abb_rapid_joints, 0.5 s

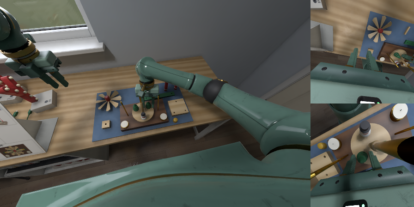R joints 64 13 -68 82 117 -127 -61, 440 -36 78, -30 6 -95, 20 98 0, 39. L joints 109 55 -96 100 132 -111 81, 500 297 259, 0 0 -100, 0 -100 0, 26. Torso joints 298. Base. Camera 149 -14 568, 51 -11 -85, -21 -98 0
T_ROB_R: MoveAbsJ [64.3,13.3,-67.7,82.1,117.0,-127.0,-60.7], vmax, fine, tool0;
T_ROB_R: g_MoveTo 39.3;
T_ROB_L: MoveAbsJ [108.6,55.0,-95.8,100.2,132.1,-111.1,81.3], vmax, fine, tool0;
T_ROB_L: g_MoveTo 26.3;
Set_torso [298.3];
Set_base [0.0,0.0,0.0];

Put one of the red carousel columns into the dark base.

T_ROB_R: MoveAbsJ [71.5,15.3,-68.7,83.5,125.1,-129.1,-55.6], vmax, fine, tool0;
T_ROB_L: MoveAbsJ [108.6,55.0,-95.8,100.3,132.1,-111.2,81.3], vmax, fine, tool0;
